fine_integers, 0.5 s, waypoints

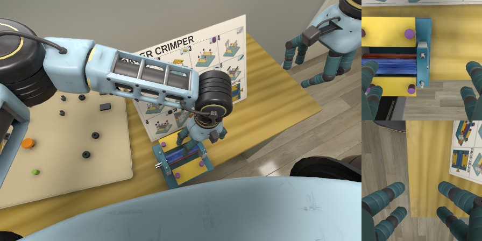R 323 -343 305, 0 0 -100, 97 24 0, 40, tips 19 -28 131, 19 28 131, -19 28 131, -19 -28 132. L 280 -113 119, 0 0 -100, 22 -97 0, 107, tips 19 62 132, 19 -61 132, -19 -61 132, -19 61 132. Base. Head -13 63. Camera 114 -16 602, 44 -10 -89, -22 -98 0
32284,-34268,30514,19342,24748,-45,3975,1857,-2817,13108,1857,2777,13108,-1857,2777,13136,-1857,-2838,13162,28039,-11327,11866,-31200,-3516,-7,10727,1864,6223,13165,1857,-6123,13185,-1857,-6115,13187,-1857,6115,13186,0,0,0,-2206,11012

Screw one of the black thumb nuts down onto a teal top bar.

32285,-34279,30510,19342,24747,-43,3957,1857,-2821,13104,1857,2786,13103,-1857,2786,13130,-1857,-2846,13156,28484,-7968,13536,-30914,-5699,182,9229,1865,5439,13126,1857,-5282,13111,-1857,-5274,13112,-1857,5276,13111,10,-7,1,-2202,11011
